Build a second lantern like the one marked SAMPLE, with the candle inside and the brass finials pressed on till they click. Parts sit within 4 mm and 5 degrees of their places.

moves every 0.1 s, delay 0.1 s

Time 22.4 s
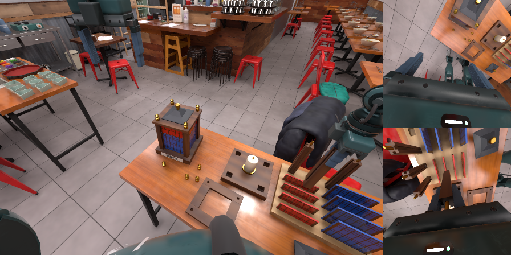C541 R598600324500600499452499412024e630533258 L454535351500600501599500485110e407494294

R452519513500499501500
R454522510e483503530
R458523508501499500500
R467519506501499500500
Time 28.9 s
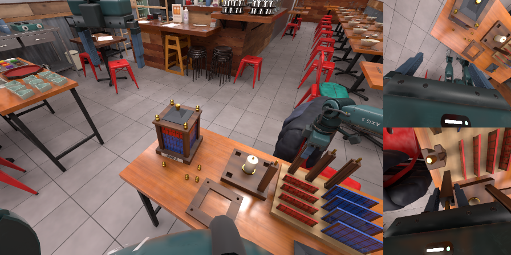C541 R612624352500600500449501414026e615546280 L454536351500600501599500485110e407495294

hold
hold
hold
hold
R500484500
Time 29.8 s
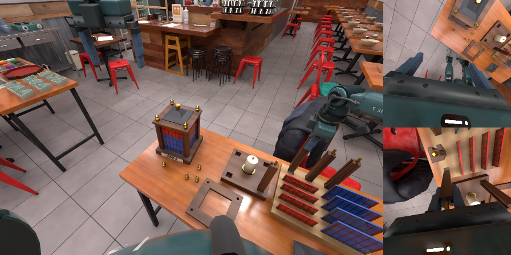C541 R609610353501600501449501414024e616539279 L454536351500600501599500484110e407495294

R467491510499498501500
R462504512500498500500
R461512513500497500500
R468514510500497501500
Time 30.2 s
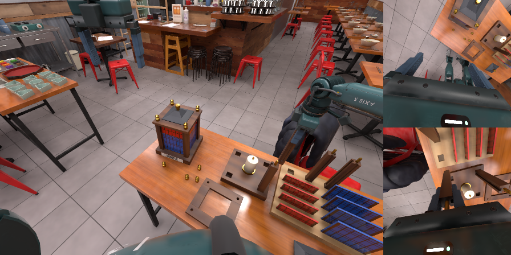C541 R593611357500600500452500412024e609540286 L454536351500600501599500484110e407494294

R477510507
R488505504
hold
hold
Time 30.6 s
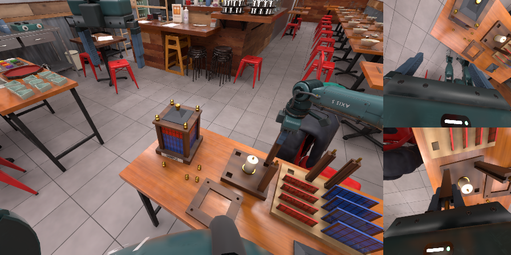C541 R587614359499600500453500412024e606542288 L454536351500600501599500484110e407494294

hold
R500508500499499500500
R500516500
R500517500
R501512501
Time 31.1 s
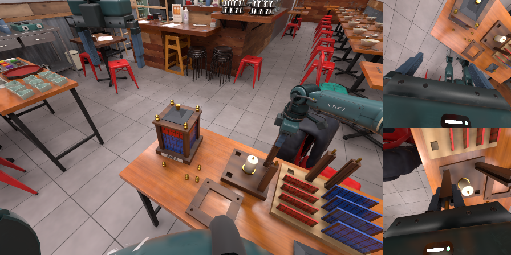C541 R587619359499600499454499411024e604544289 L454536351500600501599500484110e407495293

R500507500
hold
R500500500
hold
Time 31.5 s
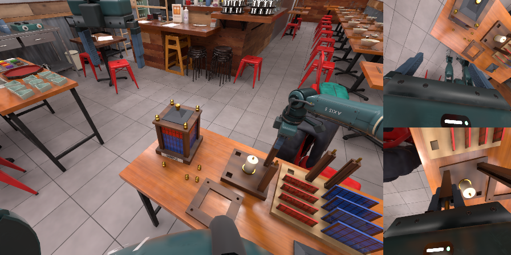C541 R587621359499600500454499411024e604545289 L454536351500600501599500484110e407495294

R500500500
R500505500
R500510500
R500510500
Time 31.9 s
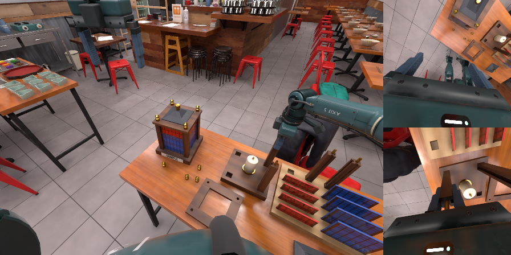C541 R587623359499600499454499411024e603546289 L454536351500600501599500484110e407495294

R500507500500500500514
R500503500
hold
hold
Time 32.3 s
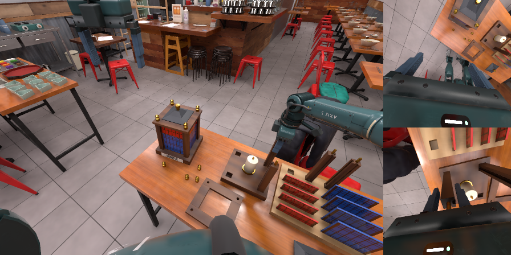C541 R587625359499600499454499411038e603547289 L454536351500600501599500484110e407495294

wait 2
R500484500
R500466500
R500453500
R501450498
